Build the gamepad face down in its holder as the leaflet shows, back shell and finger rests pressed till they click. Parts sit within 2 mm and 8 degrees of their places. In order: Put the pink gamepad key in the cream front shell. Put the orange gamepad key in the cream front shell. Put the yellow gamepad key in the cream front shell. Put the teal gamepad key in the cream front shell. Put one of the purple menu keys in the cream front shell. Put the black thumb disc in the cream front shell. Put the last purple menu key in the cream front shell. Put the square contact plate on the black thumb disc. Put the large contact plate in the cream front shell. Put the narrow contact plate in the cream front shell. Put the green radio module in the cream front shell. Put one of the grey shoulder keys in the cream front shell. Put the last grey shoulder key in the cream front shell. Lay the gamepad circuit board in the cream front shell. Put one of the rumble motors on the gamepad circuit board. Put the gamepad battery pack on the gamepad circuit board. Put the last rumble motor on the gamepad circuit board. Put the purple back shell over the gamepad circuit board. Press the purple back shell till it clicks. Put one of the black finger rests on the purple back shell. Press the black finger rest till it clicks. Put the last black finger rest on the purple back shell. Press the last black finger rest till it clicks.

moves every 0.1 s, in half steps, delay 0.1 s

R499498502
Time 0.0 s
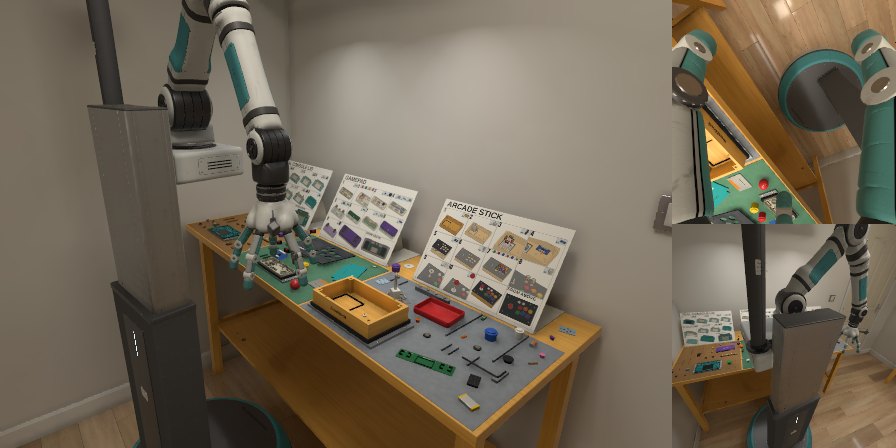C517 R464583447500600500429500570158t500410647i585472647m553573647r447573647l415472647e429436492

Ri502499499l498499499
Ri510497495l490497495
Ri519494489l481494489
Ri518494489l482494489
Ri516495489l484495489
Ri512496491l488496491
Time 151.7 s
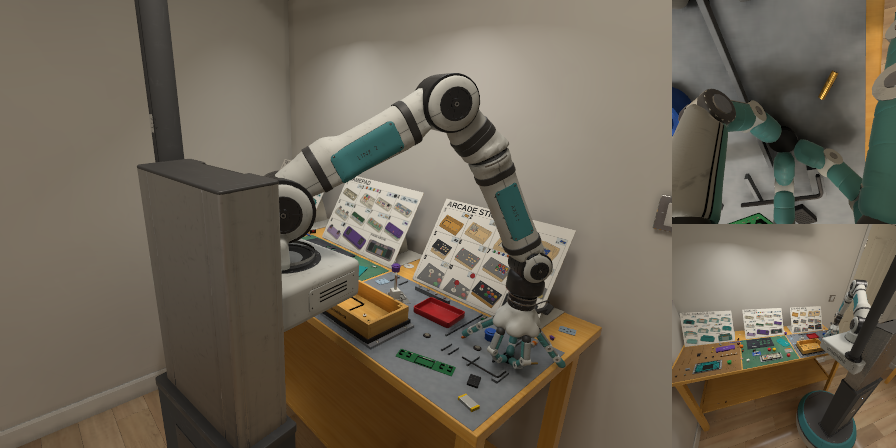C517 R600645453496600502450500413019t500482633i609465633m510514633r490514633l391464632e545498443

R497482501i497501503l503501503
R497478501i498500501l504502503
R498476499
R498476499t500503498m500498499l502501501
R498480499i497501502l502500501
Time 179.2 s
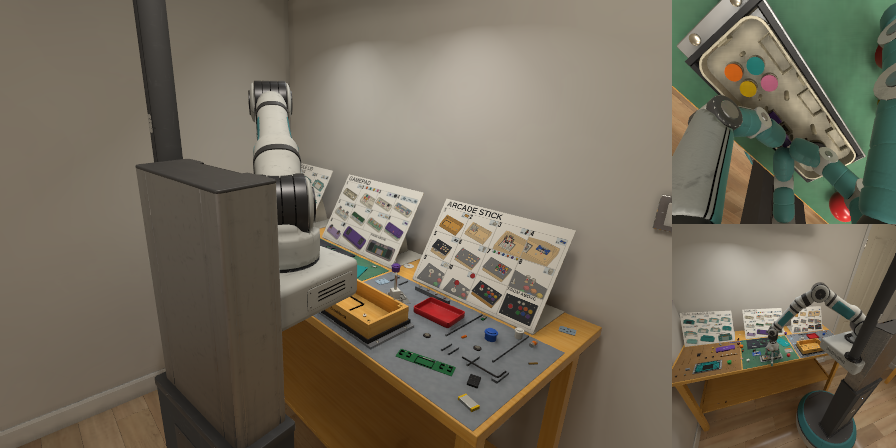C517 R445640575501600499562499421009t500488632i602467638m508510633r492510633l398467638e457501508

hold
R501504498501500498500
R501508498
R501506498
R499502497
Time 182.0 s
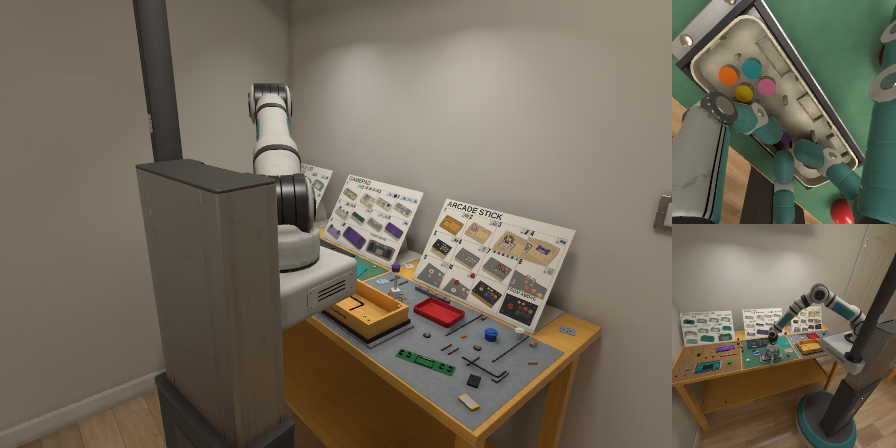C517 R445642575502600500562499421016t500484633i609465633m510513633r490513633l389464631e456502509

R501484498m500500499
R501478498l498499498
R501476498
R500474496
R500476496
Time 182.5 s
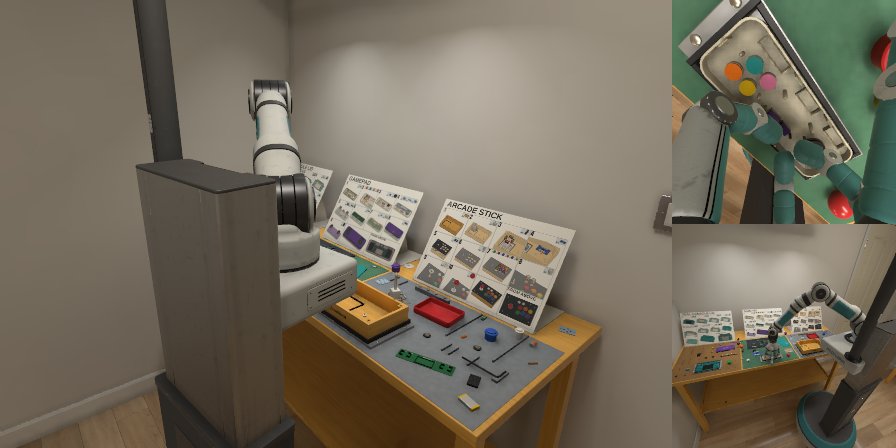C517 R445638575502600500562499421016t500484633i611464631m510513632r491513633l388463630e457500507

R501478498
R501486498
hold
hold
hold
R505480493497500503500t500496500m502503500r498503500
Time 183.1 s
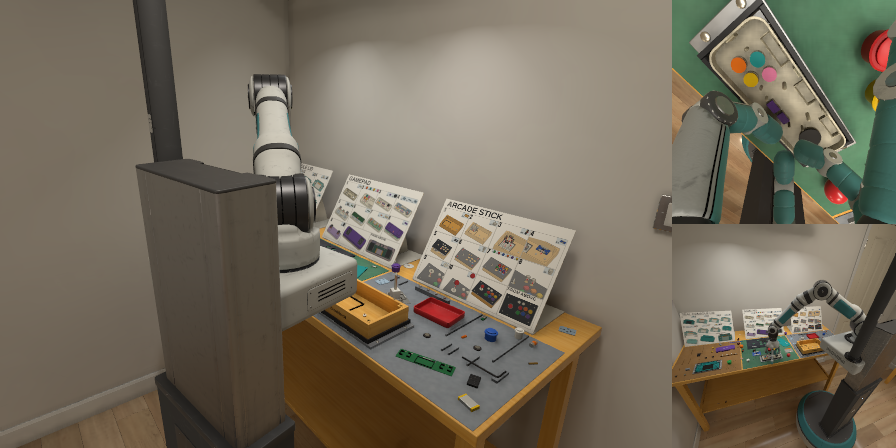C517 R445634575502600500562498421016t500484633i611464631m510513632r491513633l387463629e457497506

R513462490491500507500t500493500m504506500r496506500
R528460483479502515500t500490500m506508500r494508500
R537468478467502523500t500491500m505507500r495507500
R537480476463504528500r496505500
R534488479465504527500
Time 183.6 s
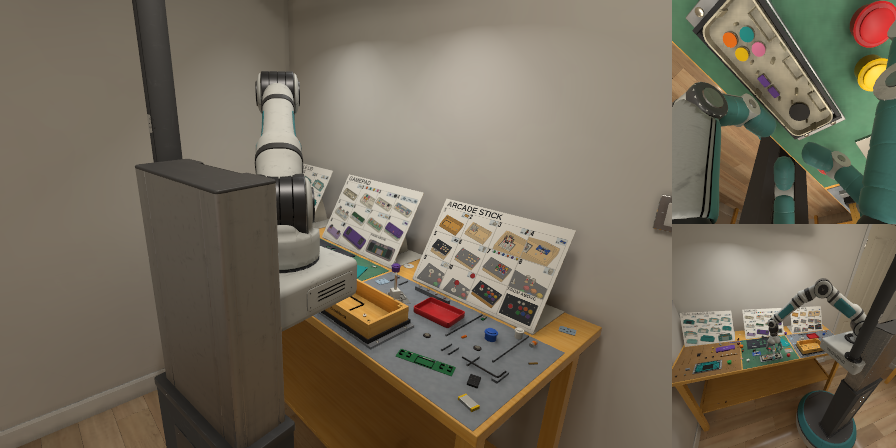C517 R450627571491598485561493421034t500474633i611464631m514520632r486520632l387463629e463496506

R529496481473502519500
R522500483482500512500
R511502489491500507500
R504500495
hold
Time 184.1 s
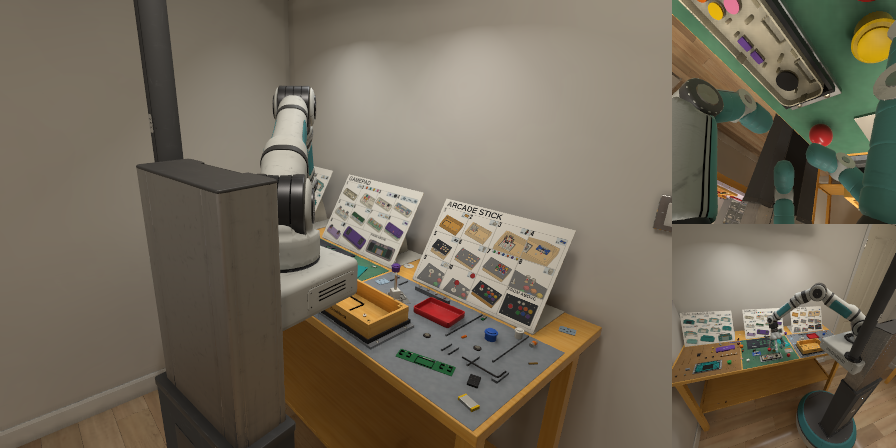C517 R456626567475590464562486423040t500472633i611464631m516522632r483523633l387463629e471504511

hold
R501510498
R503522499
R503528499
R501526498
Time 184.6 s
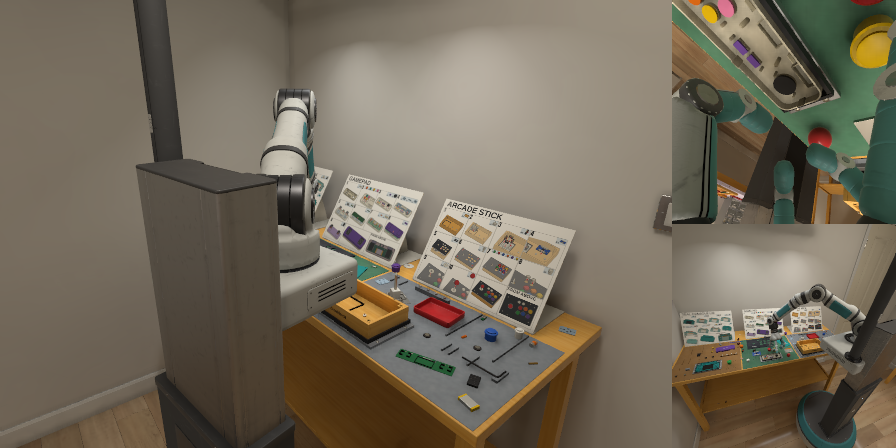C517 R456629567475590464562486423040t500472633i611464631m516522632r483523633l387463629e471506512

R499520497
R500516496
R499508497
R499504497
R491500501
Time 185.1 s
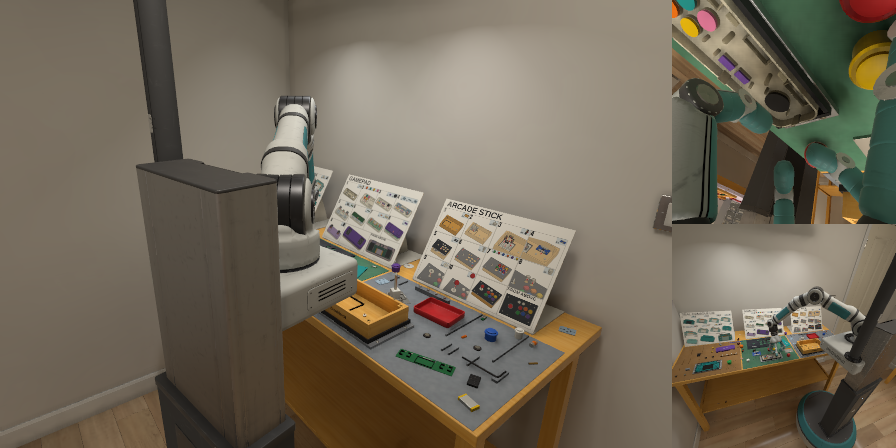C517 R456634567475590464562486423040t500472633i611464631m516522632r483523633l387463629e471509513

R484498502
R481498505
R481498505
R481498505
R481498503
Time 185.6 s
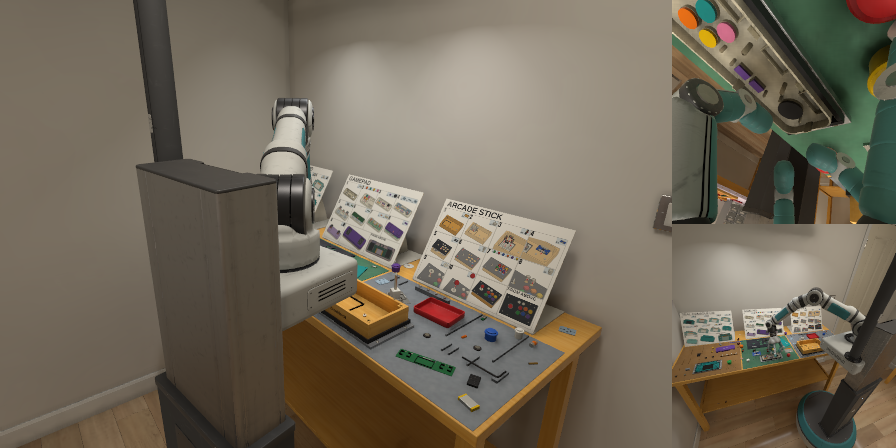C517 R453635569475590464562486423040t500472633i611464631m516522632r483523633l387463629e469511514

R489498500
R496496499
R501492496
R504486495i502499497
R506478496i502500498
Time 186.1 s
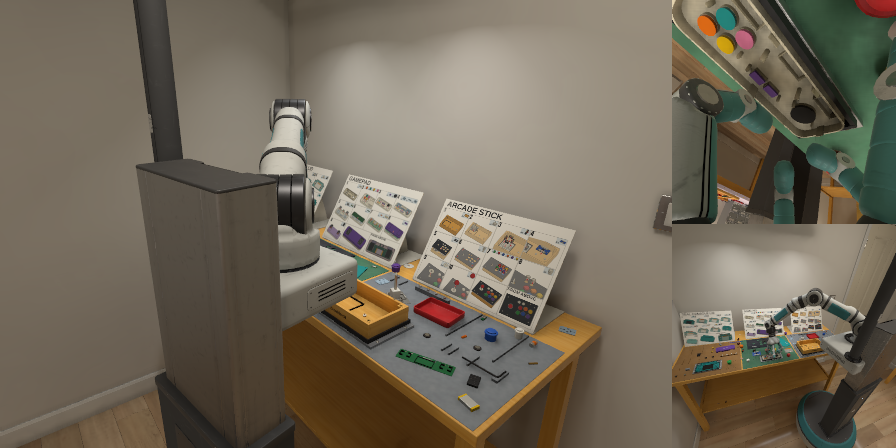C517 R450634569475590464562486423040t500472633i611464631m516522632r483523633l387463629e468511514

R506472496
R501466496i504499496
R499462497
R499474497
Ri503499497
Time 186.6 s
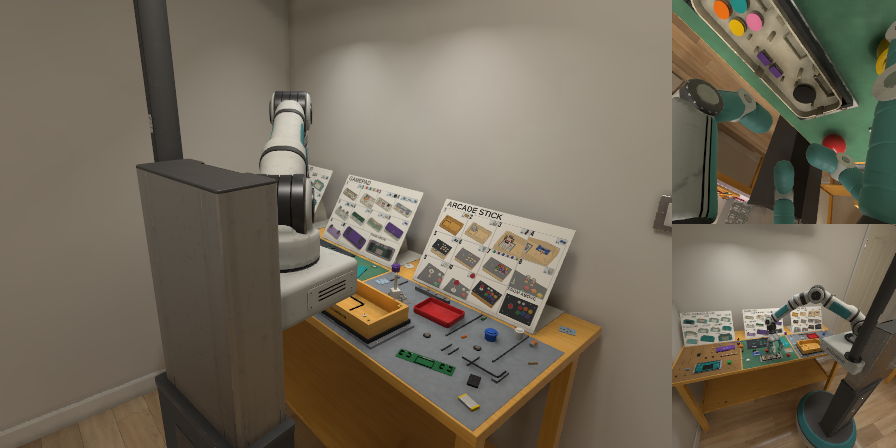C517 R451627569475590464562486422040t500472633i611464631m516522632r483523633l387463629e469506512

hold
hold
R501484496t500501500i502499498
R501470496
R501476498
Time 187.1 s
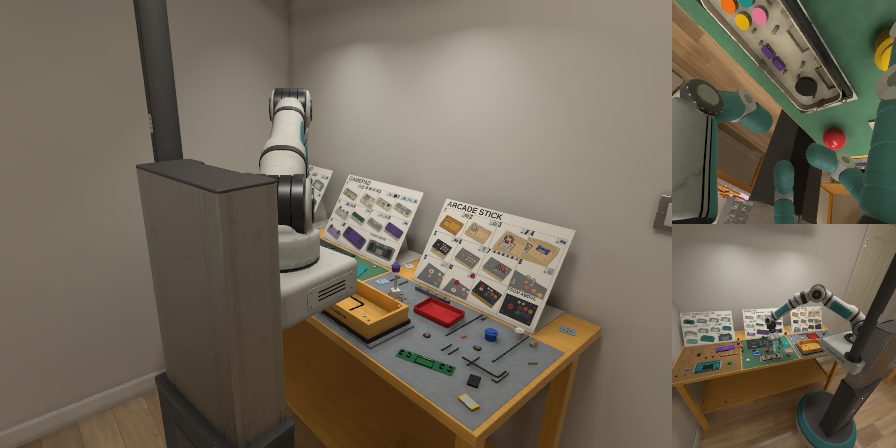C517 R451624569475590464562486423040t500472633i612464630m516522632r483523633l387463629e469505511

R499492497i500500499
hold
hold
Ri503499497 B500499500
Ri504499496 B499491500
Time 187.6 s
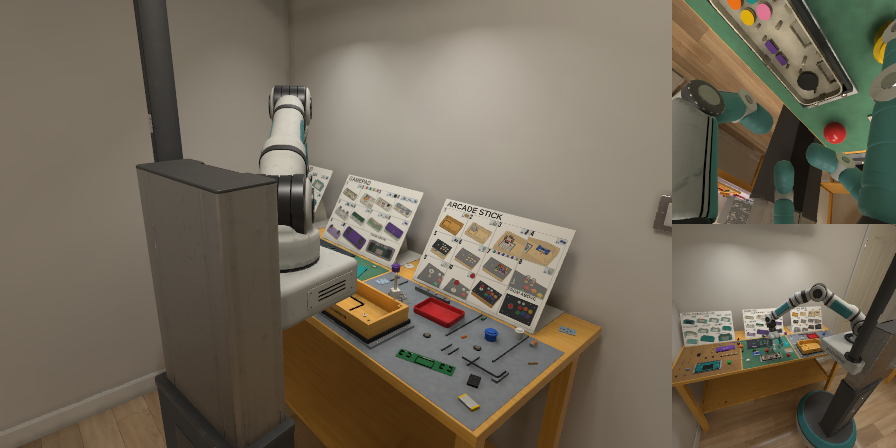C517 R451622569475590464562486423039t500472633i609464632m516522632r483523633l387463629e469503510

Ri504499496 B497476500
Ri504499496 B495462500
B494457500
B495462500
B497475500
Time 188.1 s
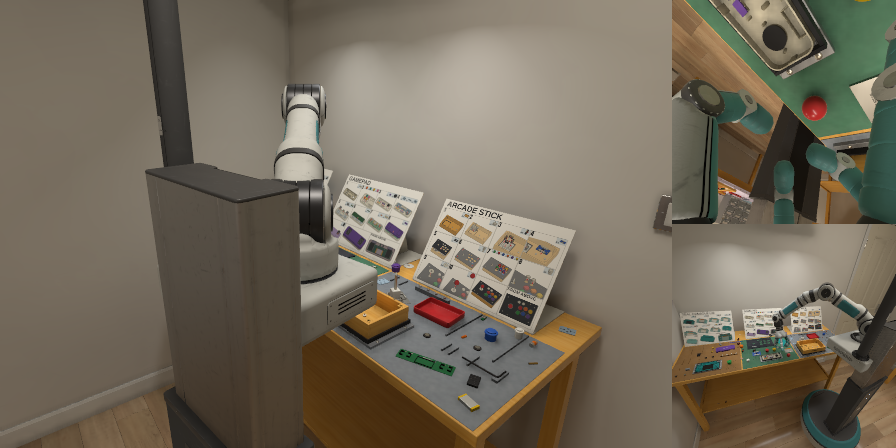C517 R462622555475590464562487422039t500472633i611464631m516522632r483523633l387463629e478503499

hold
hold
hold
hold
hold
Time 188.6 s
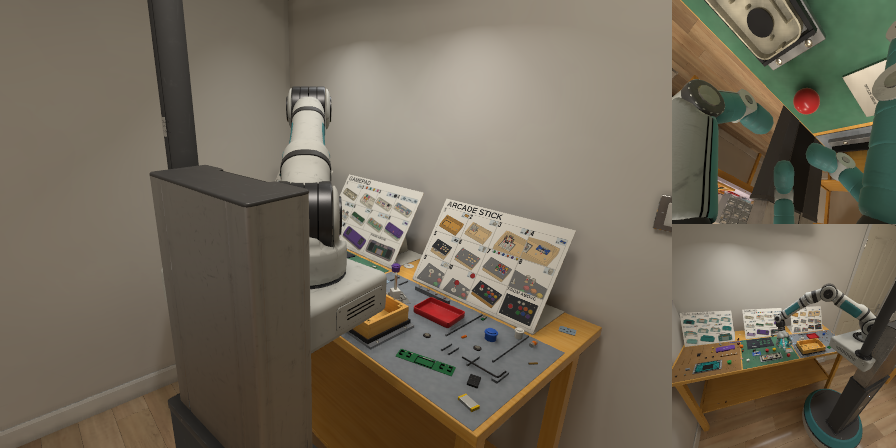C517 R463623554475590464562486423039t500472633i611464631m516522632r483523633l387463629e481504495

hold
hold
hold
R507482494
R518466488
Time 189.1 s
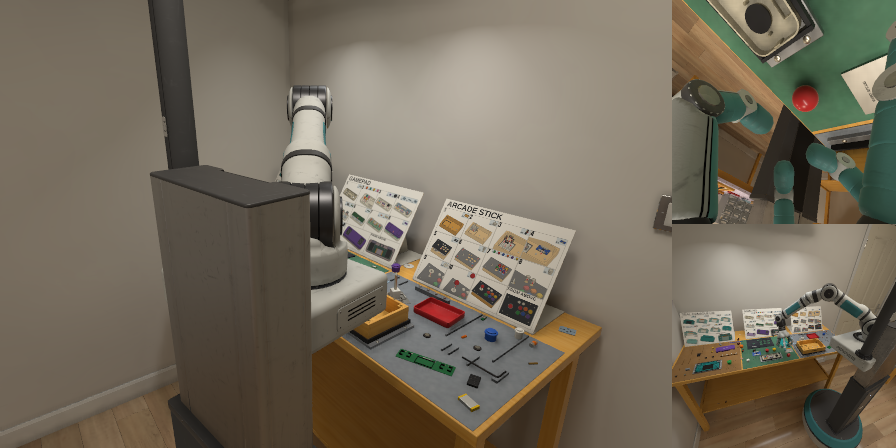C517 R464622553475590464562486423039t500472633i611464631m516522632r483523633l387463629e481503494

R543458474
R565458461
R584464452
R591472444
R595480441
